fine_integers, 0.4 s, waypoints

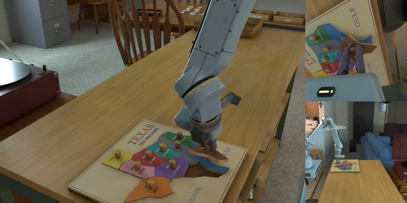R 396 81 77, -7 -37 -93, -99 17 0, 14. Base. Camera 205 698 530, 44 -77 -47, -87 -49 0
39646,8119,7684,18157,-21583,3524,1423,0,0,0

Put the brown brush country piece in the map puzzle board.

40082,10763,7571,23154,-17038,4542,0,0,-13,0
